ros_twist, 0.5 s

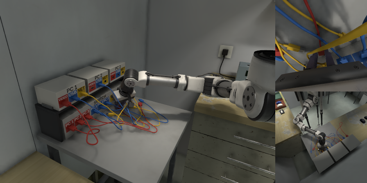R 853 -95 16, 48 -12 -87, 24 97 -1, 24. Base. Camera 250 507 502, 56 -71 -43, -77 -63 3

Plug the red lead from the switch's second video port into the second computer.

twist: {linear: {x: -0.001, y: -0.001, z: 0.000}, angular: {x: 0.00, y: 0.00, z: 0.00}}
gripper: {position: 0.000}
cmd_vel: {linear: {x: 0.000, y: 0.000}, angular: {z: 0.000}}
